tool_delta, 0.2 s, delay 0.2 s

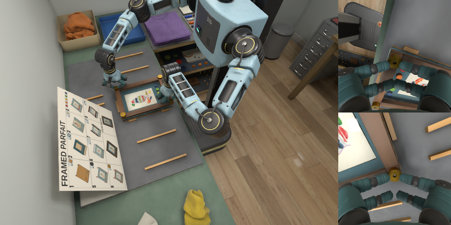R -296 802 693, 0 100 8, -100 0 0, 15, tips 19 -15 108, 19 16 107, -19 11 106, -19 -11 105. L -9 801 601, -6 100 7, -78 0 -63, 15, tips 19 16 108, 19 -16 108, -19 -7 104, -19 6 104. Base. Camera 1636, 0 84 54, 100 1 0

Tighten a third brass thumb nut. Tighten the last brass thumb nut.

R511482501511499627485t500505499i500492497m500498500r500502500 L511483501512499620485t500496499i500505498m500496503r500504503 B500500500
